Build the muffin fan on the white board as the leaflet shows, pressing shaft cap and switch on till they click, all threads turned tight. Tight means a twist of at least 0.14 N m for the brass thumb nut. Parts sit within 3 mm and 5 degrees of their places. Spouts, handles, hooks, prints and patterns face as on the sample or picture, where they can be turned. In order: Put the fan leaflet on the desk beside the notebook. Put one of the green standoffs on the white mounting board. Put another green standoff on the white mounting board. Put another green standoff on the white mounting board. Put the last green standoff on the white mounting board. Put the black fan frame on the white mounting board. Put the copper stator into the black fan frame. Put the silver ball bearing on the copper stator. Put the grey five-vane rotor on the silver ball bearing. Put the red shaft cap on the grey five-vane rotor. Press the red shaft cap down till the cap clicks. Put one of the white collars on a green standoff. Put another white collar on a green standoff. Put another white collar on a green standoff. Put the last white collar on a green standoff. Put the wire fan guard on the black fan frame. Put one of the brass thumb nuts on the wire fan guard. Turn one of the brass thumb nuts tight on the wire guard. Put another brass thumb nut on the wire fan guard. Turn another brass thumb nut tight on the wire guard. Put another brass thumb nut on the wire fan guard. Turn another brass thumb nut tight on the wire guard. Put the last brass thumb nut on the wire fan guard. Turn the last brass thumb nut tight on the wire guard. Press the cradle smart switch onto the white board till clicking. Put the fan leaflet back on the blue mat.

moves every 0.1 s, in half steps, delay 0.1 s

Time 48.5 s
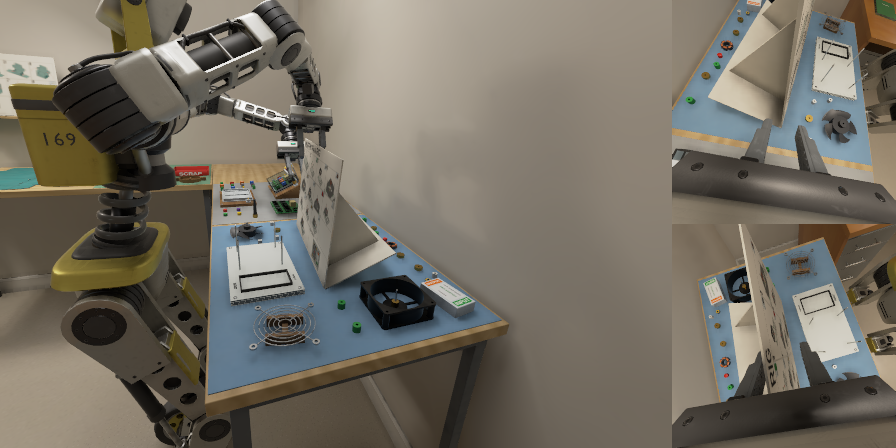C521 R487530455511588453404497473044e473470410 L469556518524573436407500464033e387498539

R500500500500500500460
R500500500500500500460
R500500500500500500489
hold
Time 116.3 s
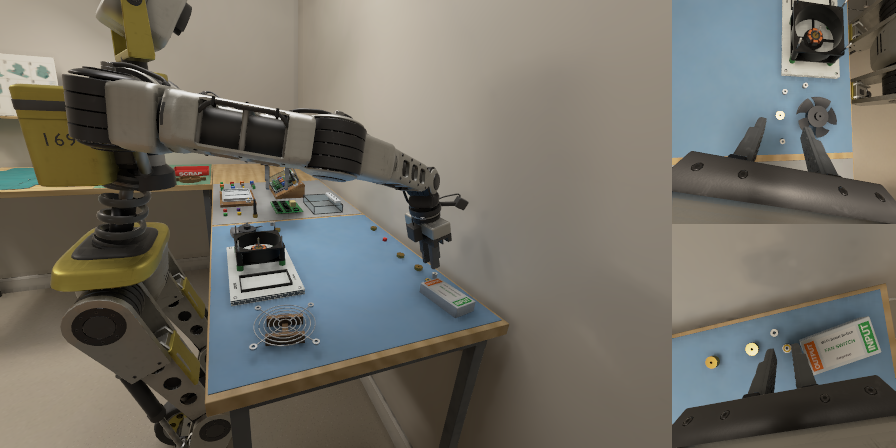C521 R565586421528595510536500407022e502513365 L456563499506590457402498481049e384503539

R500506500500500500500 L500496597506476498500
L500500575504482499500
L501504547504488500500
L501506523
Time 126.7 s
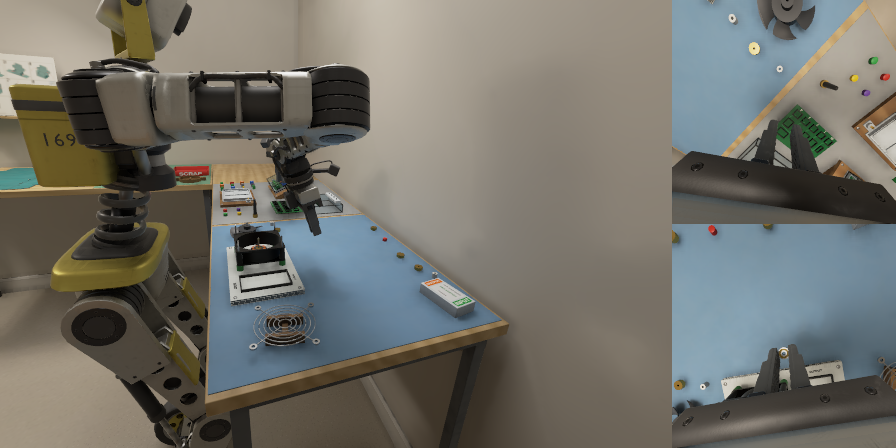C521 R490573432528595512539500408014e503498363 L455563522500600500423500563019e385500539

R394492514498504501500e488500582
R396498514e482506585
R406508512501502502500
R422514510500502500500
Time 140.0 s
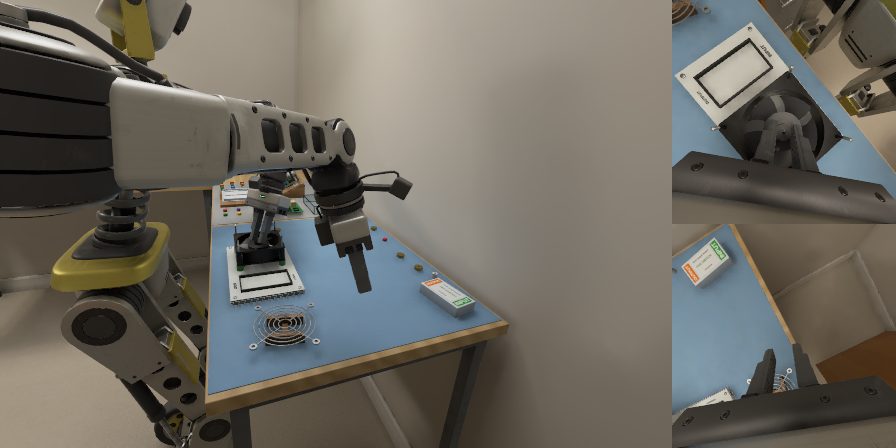C521 R516563357529596503510500400025e463503295 L454583435479591466414500551020e443508518

hold
hold
L503492501500498500500
L506480504502496499500
L522472511504488499500
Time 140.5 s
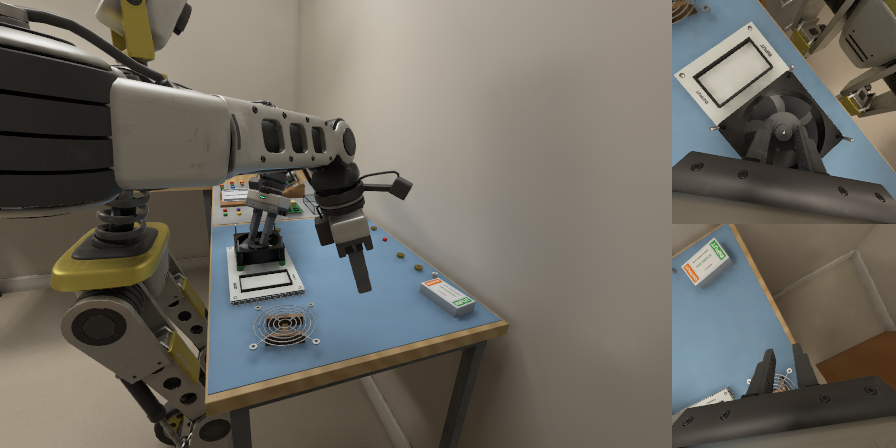C521 R516563357529596503510500400025e463503295 L454583435479591465414499550031e442507519

L543476522506478498500
L560484532507470497500
L569490537508464499500
L571494536507462497500
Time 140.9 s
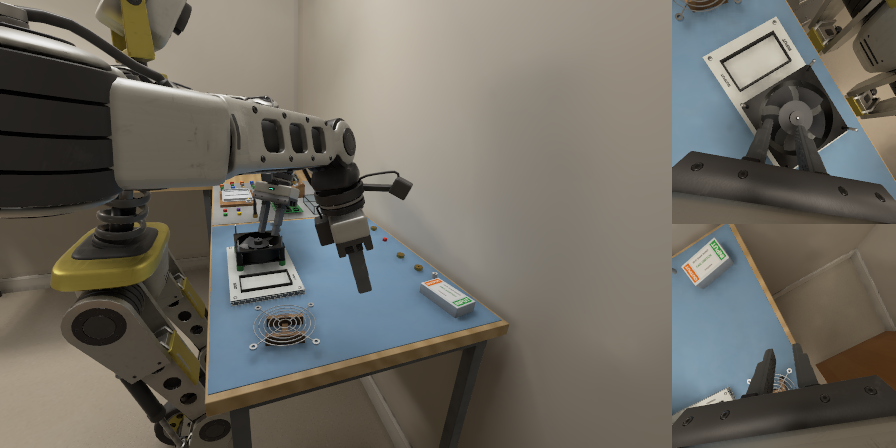C521 R516563357529596503510500400025e463503295 L464578440487593467406499535031e441504520

L571496536507462497500
L571498536505462496500
L571502536505464496500e503490497
L571504538503464497500
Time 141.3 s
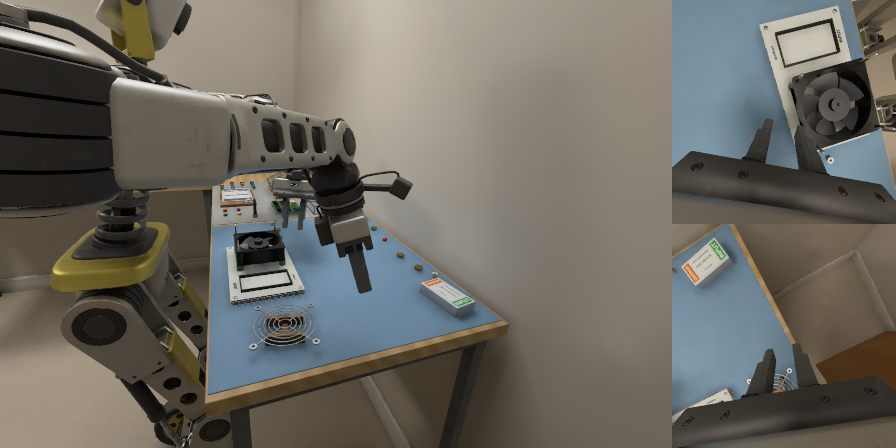C521 R516563357529596503510500400025e463503295 L477577447496595468401500510031e440503521

L571502536503462497500
L571502536500462496500
L571504536500462494500
L571506538500462494500
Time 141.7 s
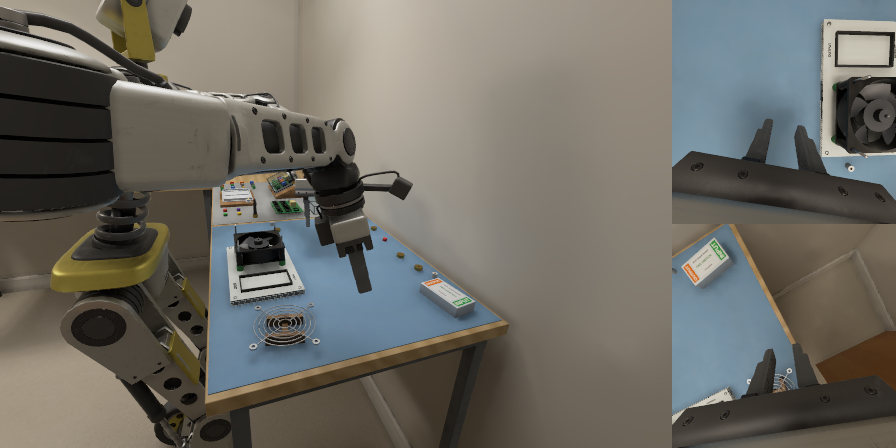C521 R516563357529596503510500400025e463503295 L494578456509595470402503479031e441503520

L571506536498462494500
L571506536498462494500
L571506536498464494500
L571508536495464493500e514504486
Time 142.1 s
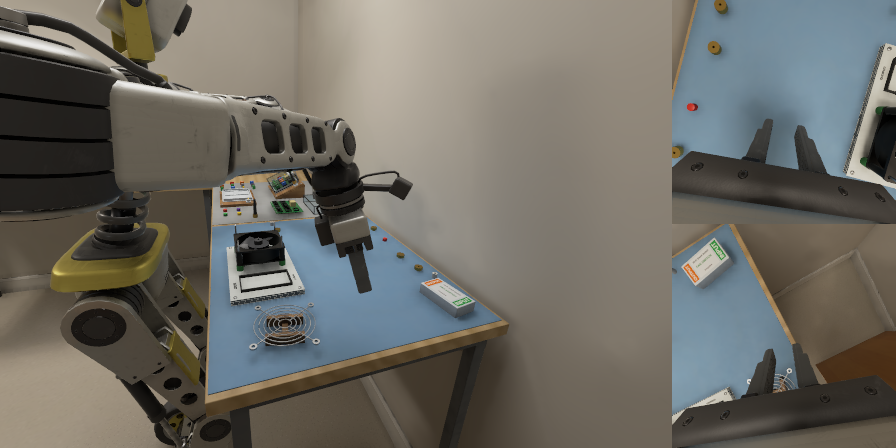C521 R516563357529596503510500400025e463503295 L510579463520594473412506453031e443505518

L569508537493462494500e514508486
Re500496500 L569508537493462494500e516514485
L571510536491464495500e516522481
L572508536491464493500e520520475
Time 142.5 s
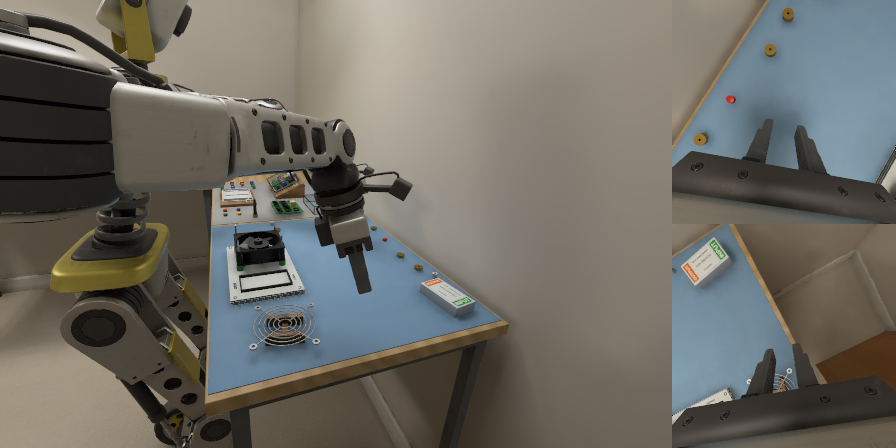C521 R516563357529596503510500400025e463503295 L523581470529592475426506433031e446507515

L571512536490464491500
L568512535490466491500
L562516536491468493500
L552514527491474495500
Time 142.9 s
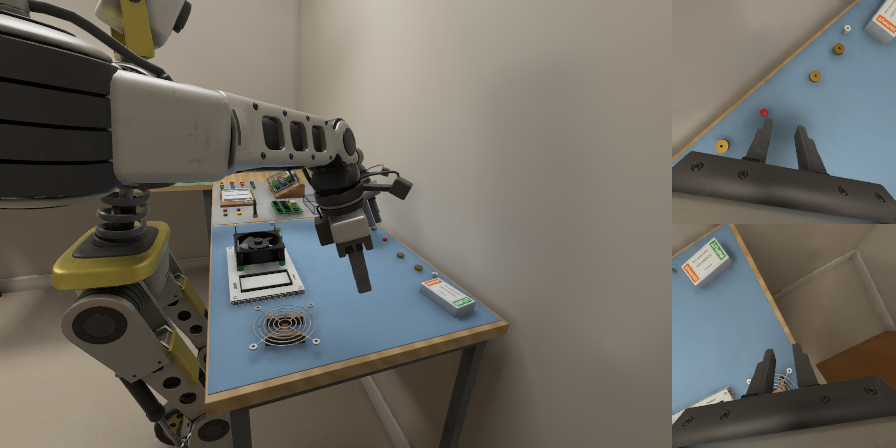C521 R516563357529596503510500400025e463501295 L538583478540589478446503416031e450512509

L535514518494482496500
L519512510497492497500
L508508503
L501506502
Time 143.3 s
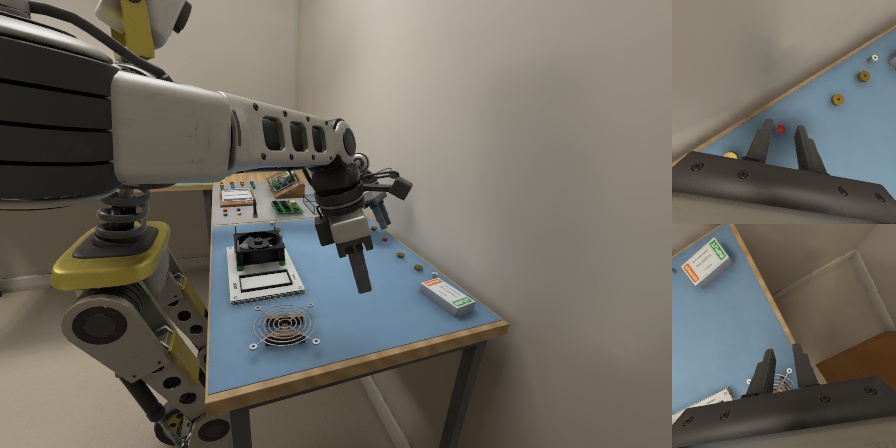C521 R516563357529596503510500400025e463502295 L546586482546587479459500409031e453517503

hold
hold
L500500500
L500500500500498500500
hold
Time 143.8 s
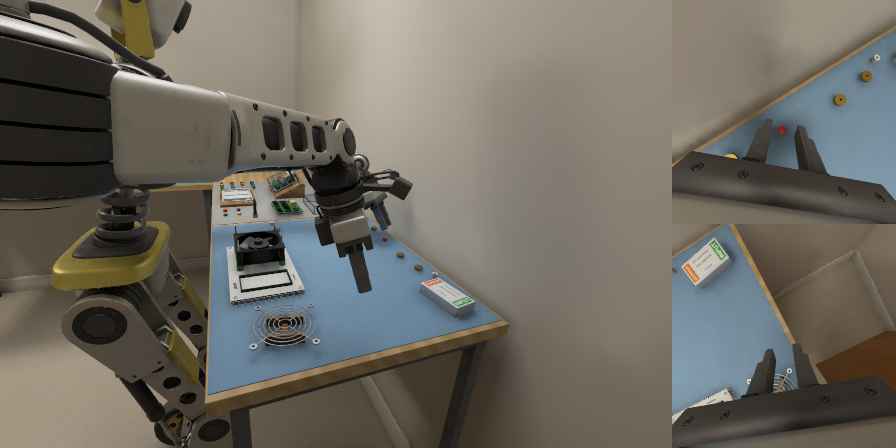C521 R516563357529596503510500400025e463502295 L546587482546586479459500409031e453517503

hold
hold
L502510499
L501524497
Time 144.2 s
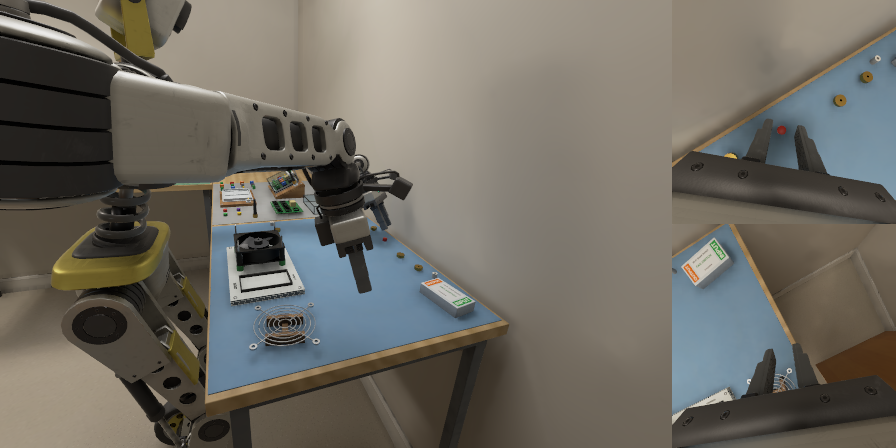C521 R516563357529596503510500400025e463502295 L546588482546586479459500409031e453517503

L500538496
L501542497
L502534499
L502522499
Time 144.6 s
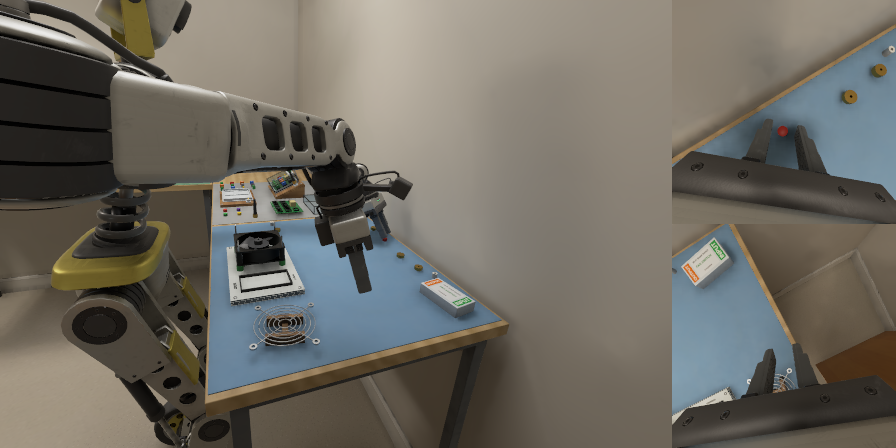C521 R516563357529596503510500400025e463502295 L547595482546587479459500409031e454522500

L500510500
hold
hold
L500500500500500500469
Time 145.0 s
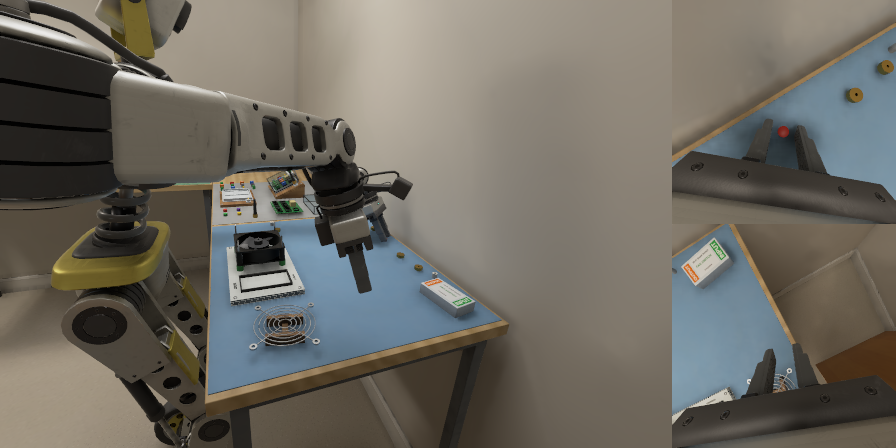C521 R516563357529596503510500400025e463502295 L547597482546586479459500409031e454524498

hold
hold
hold
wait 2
L494486496502504499500
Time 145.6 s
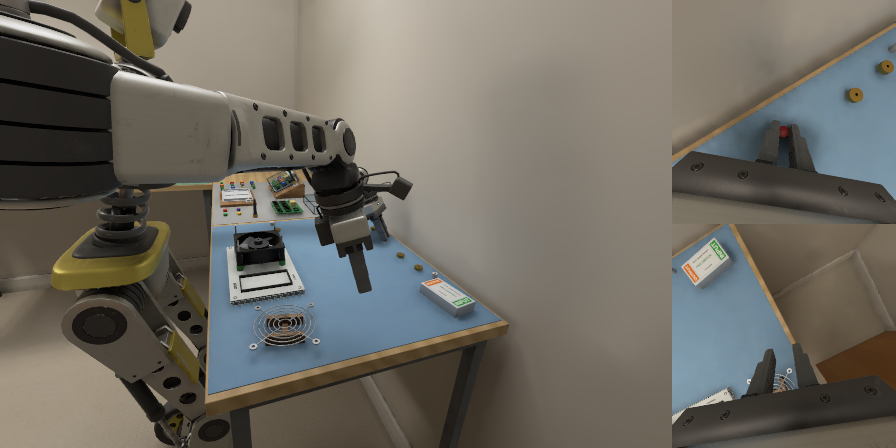C521 R516563357529596503510500400025e463502295 L547597482546586479459500409013e454524498

L481470490502508499500
L454458477501514502500
L427458462502522506500
L411462454505528507500
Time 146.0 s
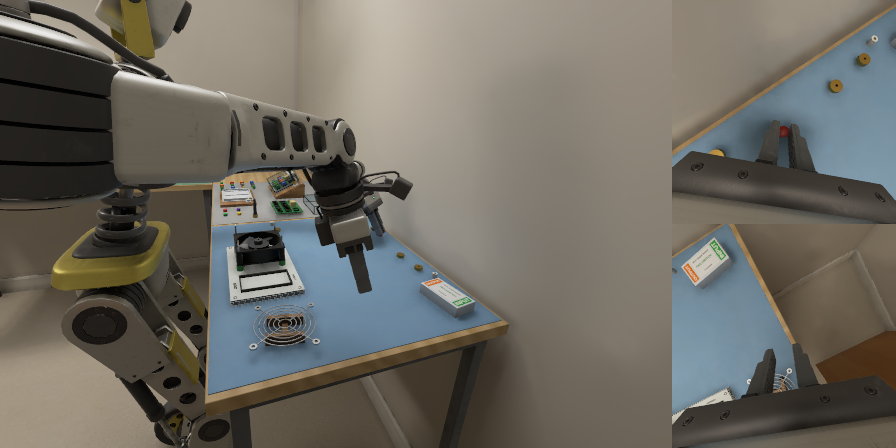C521 R516563357529596503510500400025e463502295 L540590478544587477452501412013e451518505

L405466450504532505500
L402470449502534506500e464460545
L402474449500534506500e465464537
L402476449500534506500
